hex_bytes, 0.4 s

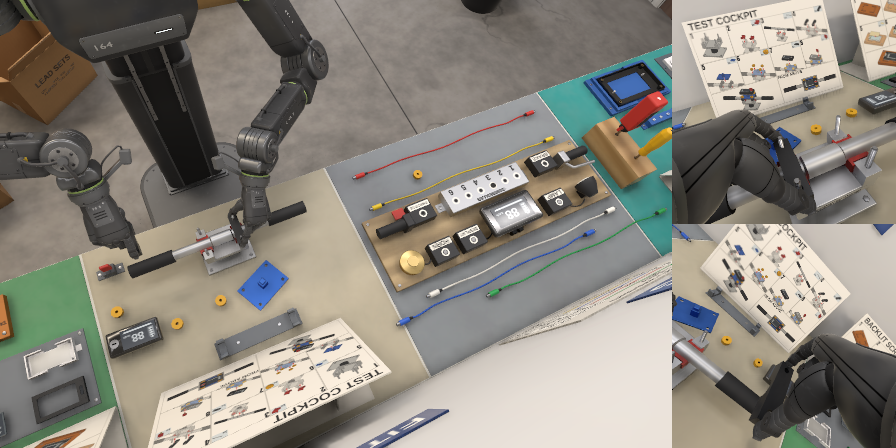R -332 812 301, 0 100 0, 44 0 -90, 47, tips 12 -2 105, 13 77 106, 5 38 53, -9 36 47, -18 35 42. L -139 910 369, -44 87 -24, -44 2 90, 47, tips 14 2 105, 14 -77 107, 5 -38 53, -9 -36 47, -18 -35 43. Base. Camera 1015, 8 92 39, 100 -9 0

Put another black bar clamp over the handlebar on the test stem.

8008008008008008009C28008008008008008008008008008008008008008008007F97FF7FF8008008005E480299F7FF80367E807800800800800800800800800800800800800
